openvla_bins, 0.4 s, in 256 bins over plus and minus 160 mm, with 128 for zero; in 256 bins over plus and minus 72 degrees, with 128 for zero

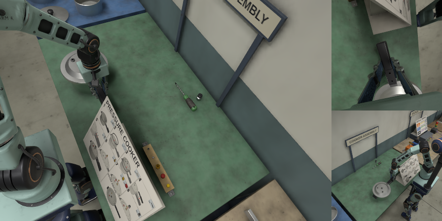R -283 -80 891, -10 49 86, -85 42 -34, 29. Base. Camera 1767, 10 -49 -86

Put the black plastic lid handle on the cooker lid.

128 128 128 128 128 128 78 128 128 128
